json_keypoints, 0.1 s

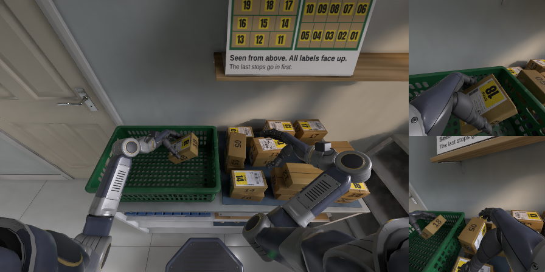R 436 -224 286, 11 74 -66, 99 -5 12, 96, tips 15 -20 118, 21 114 119, 3 115 120, -13 115 117, -28 113 96. L 526 115 188, 1 -68 -74, -100 -1 -1, 96, tips 14 13 123, 21 -104 125, 4 -103 126, -13 -103 121, -27 -97 106. Base. Head 0 50. Camera 110 0 749, 64 0 -77, 0 -100 0
{"right": {"points": [422.5, -313.1, 365.1, 378.7, -221.0, 279.2, 493.8, -226.9, 292.6], "thumb": [15.3, -20.2, 118.1], "index": [21.2, 114.1, 119.3], "middle": [3.4, 115.1, 120.2], "ring": [-12.8, 115.2, 116.8], "little": [-28.2, 112.7, 96.1]}, "left": {"points": [523.8, 196.0, 276.7, 467.5, 114.4, 187.6, 583.5, 115.3, 189.0], "thumb": [14.2, 13.1, 122.7], "index": [21.0, -103.6, 124.8], "middle": [3.8, -103.3, 125.8], "ring": [-12.5, -103.3, 121.5], "little": [-27.3, -97.3, 105.9]}, "base": [0.0, 0.0, 0.000], "head": [0.000, 0.871]}

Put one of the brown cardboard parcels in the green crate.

{"right": {"points": [409.5, -330.0, 376.6, 369.2, -251.8, 276.4, 483.9, -257.3, 293.2], "thumb": [15.3, -20.4, 118.0], "index": [21.2, 114.6, 119.4], "middle": [3.5, 115.8, 119.8], "ring": [-12.7, 114.7, 116.9], "little": [-28.1, 112.7, 96.0]}, "left": {"points": [531.5, 192.7, 268.5, 480.3, 126.9, 167.0, 587.3, 127.9, 168.8], "thumb": [15.1, -15.6, 127.6], "index": [20.3, -92.9, 127.7], "middle": [4.0, -95.7, 126.1], "ring": [-11.6, -98.4, 122.4], "little": [-27.8, -99.5, 104.5]}, "base": [-0.2, -0.1, 0.000]}
